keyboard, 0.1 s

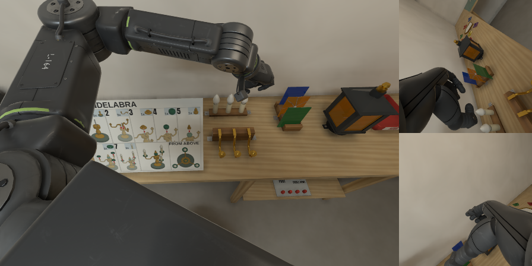R 453 60 188, -51 52 69, 80 -3 61, 81, tips 13 -10 103, 18 89 104, 3 90 105, -11 90 102, -24 88 86. L 154 354 370, -2 95 31, -97 5 -22, 13, tips 14 -21 91, 14 -58 91, 5 -36 62, -8 -34 55, -18 -33 50. Base. Head 26 57. Camera 1476, 0 84 54, 100 0 0

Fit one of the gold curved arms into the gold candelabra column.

L> d4 f21 i1 e1
